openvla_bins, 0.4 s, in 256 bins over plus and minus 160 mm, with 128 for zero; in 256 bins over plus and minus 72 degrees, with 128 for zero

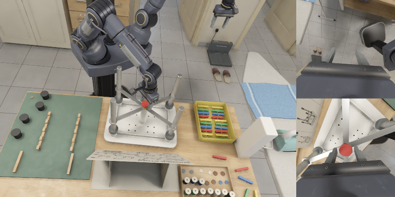R -11 27 1084, -12 61 78, -57 -69 44, 54. L 415 -433 1259, -13 60 79, -98 3 -18, 65. Base. Camera 1061, 13 -60 -79

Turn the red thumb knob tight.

128 128 128 128 125 125 86 128 128 128 128 128 128 151 128 128 128
